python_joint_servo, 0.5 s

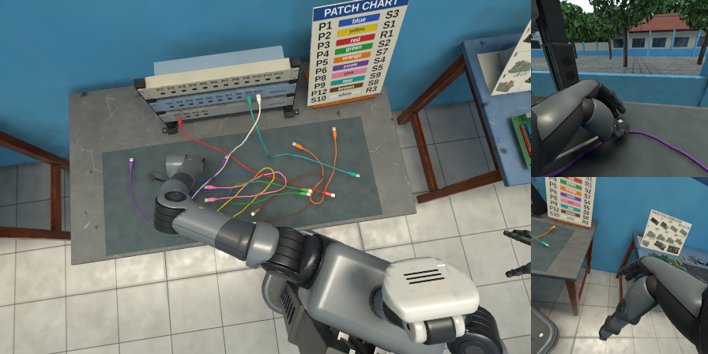R joints -52 50 53 138 97 -70 -3, 310 -419 224, -7 29 -95, 98 18 -2, 96, tips 17 -13 122, 29 106 123, 6 107 125, -18 107 121. L joints -16 87 -41 81 103 -99 -135, 17 620 20, -65 18 -74, 53 80 -27, 18, tips 18 -31 123, 25 -65 125, 6 -65 124, -13 -40 66. Torso joints 677. Base. Camera 62 264 1196, 20 8 -98, 37 -93 0
right.servo_j([-0.916, 0.880, 0.922, 2.412, 1.692, -1.215, -0.059])
right.gripper.move(0.096)
right.move_thumb(0.017, -0.013, 0.122)
right.move_index(0.029, 0.106, 0.123)
right.move_middle(0.006, 0.107, 0.125)
right.move_ring(-0.018, 0.107, 0.121)
left.servo_j([-0.281, 1.523, -0.713, 1.409, 1.797, -1.733, -2.356])
left.gripper.move(0.018)
left.move_thumb(0.018, -0.031, 0.123)
left.move_index(0.025, -0.065, 0.125)
left.move_middle(0.006, -0.065, 0.124)
left.move_ring(-0.013, -0.040, 0.066)
torso.move(0.677)
base.move(0.000, 0.000, 0.000)

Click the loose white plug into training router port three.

right.servo_j([-0.914, 0.883, 0.920, 2.413, 1.690, -1.214, -0.055])
right.move_index(0.029, 0.106, 0.124)
left.servo_j([-0.253, 1.502, -0.713, 1.389, 1.785, -1.755, -2.353])
left.gripper.move(0.026)
left.move_thumb(0.011, -0.022, 0.124)
left.move_middle(0.006, -0.065, 0.125)
